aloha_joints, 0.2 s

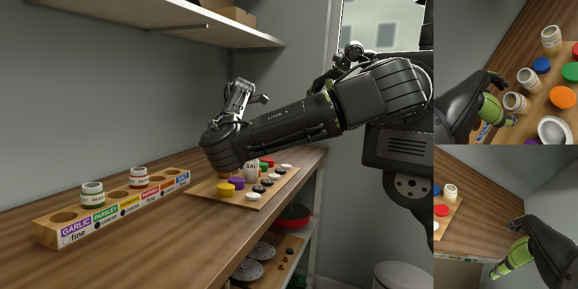R joints 87 78 -60 113 -101 85 -147, 453 -369 255, 0 -1 -100, 100 0 0, 96, tips 15 -12 123, 21 106 124, 4 106 125, -13 107 122, -28 104 102. L joints 62 28 -55 100 42 -86 41, 553 89 111, 0 1 -100, -97 24 0, 64, tips 15 -7 124, 24 -86 125, 7 -87 126, -10 -40 66, -22 -39 59. Torso joints 421. Base. Camera -132 811 333, 69 -69 -21, -70 -71 2
[1.090, 0.491, -0.955, 1.748, 0.733, -1.509, 0.718, 0.67, 0.015, -0.007, 0.124, 0.024, -0.086, 0.125, 0.007, -0.087, 0.126, -0.010, -0.040, 0.066, -0.022, -0.039, 0.059, 1.519, 1.358, -1.050, 1.970, -1.764, 1.477, -2.562, 1.00, 0.015, -0.012, 0.123, 0.021, 0.106, 0.124, 0.004, 0.106, 0.125, -0.013, 0.107, 0.122, -0.028, 0.104, 0.102, 0.421, 0.000, 0.000, 0.000]

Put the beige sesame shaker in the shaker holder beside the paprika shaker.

[1.065, 0.503, -0.981, 1.737, 0.725, -1.459, 0.720, 0.59, 0.015, -0.011, 0.124, 0.024, -0.080, 0.125, 0.007, -0.082, 0.126, -0.010, -0.040, 0.066, -0.021, -0.039, 0.059, 1.520, 1.357, -1.049, 1.969, -1.764, 1.478, -2.562, 1.00, 0.015, -0.012, 0.123, 0.021, 0.106, 0.124, 0.004, 0.106, 0.125, -0.013, 0.107, 0.122, -0.028, 0.104, 0.102, 0.421, 0.000, 0.000, 0.000]
